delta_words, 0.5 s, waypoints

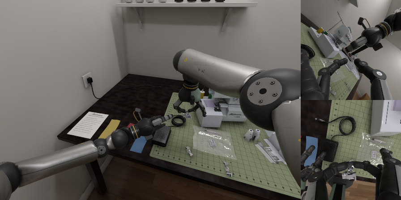R 174 418 534, 7 99 14, 100 -7 2, 11, tips 0 -16 130, 23 79 145, 0 13 131, -23 77 145. L 81 418 492, 91 -17 38, 13 -74 -66, 15, tips 0 17 145, 23 -102 130, 0 -16 146, -23 -101 131. Camera 594, 0 55 84, 100 0 0

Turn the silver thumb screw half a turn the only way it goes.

R right 15 down 48 away 8 tipaway 2 cw 9 tipright 1 close 11t500504497i500501499m500493496r500502499 L left 111 up 16 away 3 tipaway 0 open 1t500500500i500501501m500500500r500498498
